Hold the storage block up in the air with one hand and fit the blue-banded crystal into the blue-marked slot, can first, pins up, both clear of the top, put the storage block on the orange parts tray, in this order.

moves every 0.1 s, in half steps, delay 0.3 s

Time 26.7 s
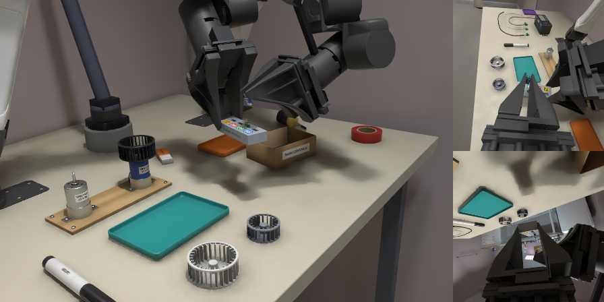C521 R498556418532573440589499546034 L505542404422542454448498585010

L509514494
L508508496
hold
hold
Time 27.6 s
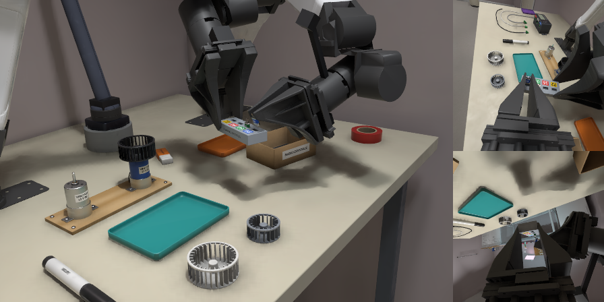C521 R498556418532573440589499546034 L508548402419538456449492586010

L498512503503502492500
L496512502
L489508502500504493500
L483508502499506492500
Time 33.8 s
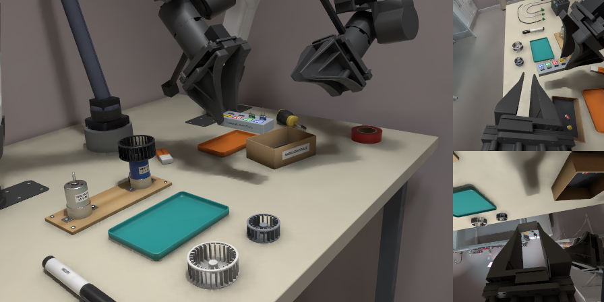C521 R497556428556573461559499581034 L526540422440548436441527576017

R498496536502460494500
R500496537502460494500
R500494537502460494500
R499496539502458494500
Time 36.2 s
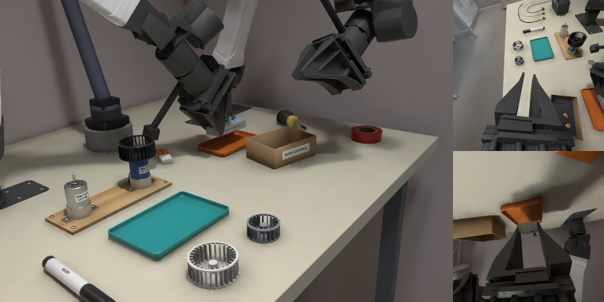C521 R491571463545572552425498566034 L526539422440549436441527576017

R516492509
R520510503503498492500
R527526498
R522534497
R511534496502500497500
R503528500
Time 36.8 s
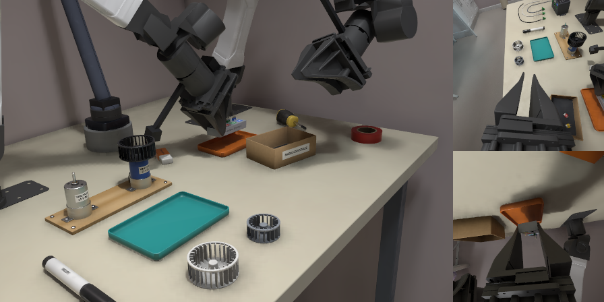C521 R492572463545572553425499566034 L526539422440549436441527576017

R501524498
R503518500
R503514500
R503512500
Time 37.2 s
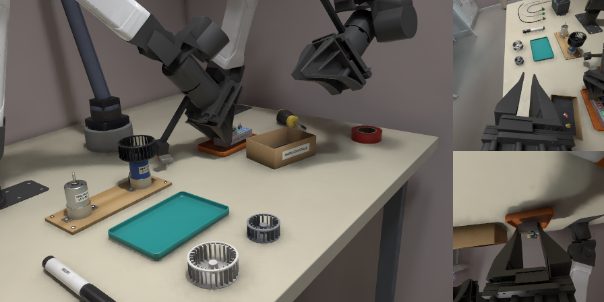C521 R494578462547571553425500566034 L526539422440549436441527576017

hold
hold
R498510499500500503510
hold
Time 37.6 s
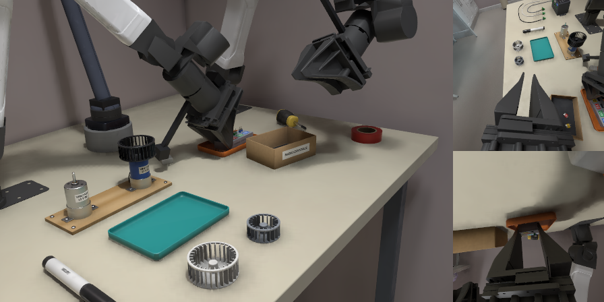C521 R495579462548570553425500566034 L526539422440549436441527576017

hold
hold
R500506500502500501500
R506482499502500497500
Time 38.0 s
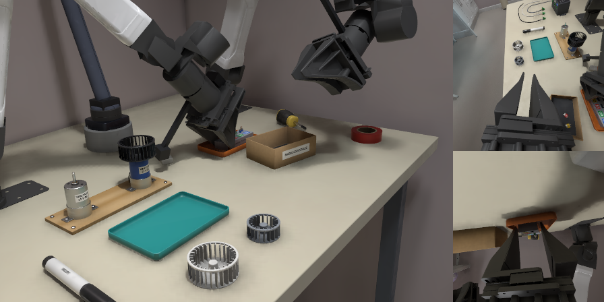C521 R495579462548570553425500566044 L526539422440549436441527576017

R512456501503500492500
R512432501
R509416502503500492500
R506404499
R500404493
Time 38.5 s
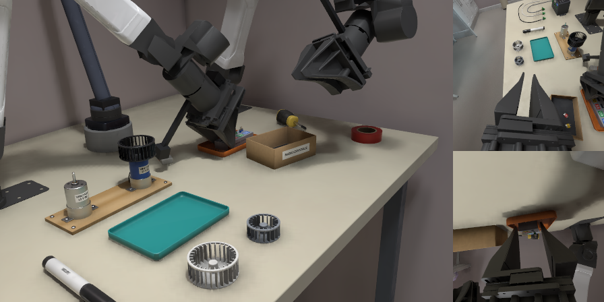C521 R495578462548570553425500567044 L526539422440549436441527576017

R497416490
R494434488
R493452490
R495462494502498497500
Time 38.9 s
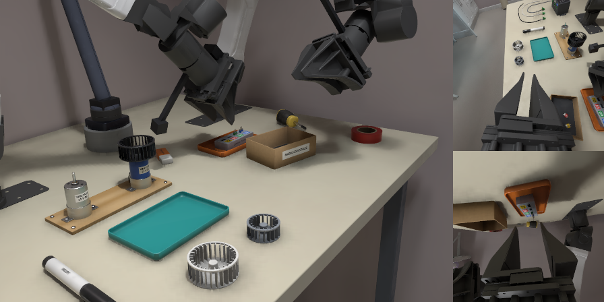C521 R495566462549568554425501567044 L526539422440549436441527576017

R500470497
hold
hold
hold
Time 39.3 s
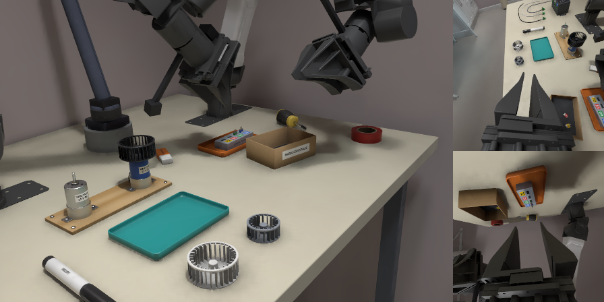C521 R493557460549568554426501567044 L526539422440549436441527576017

hold
hold
hold
hold
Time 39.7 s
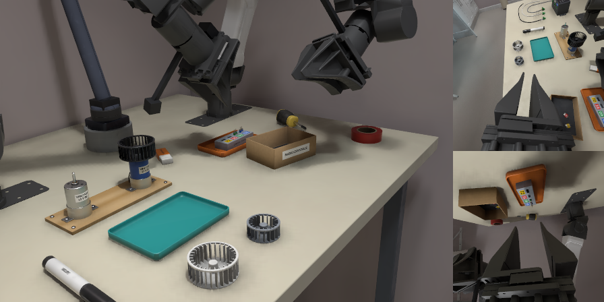C521 R494556460549568554426501567044 L526539422440549436441527576017

hold
hold
hold
hold
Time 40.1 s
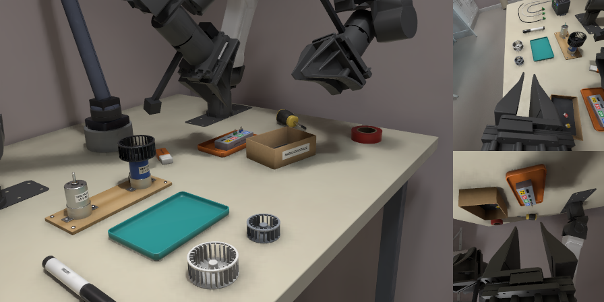C521 R494556460549568554426501567044 L526539422440549436441527576017

done
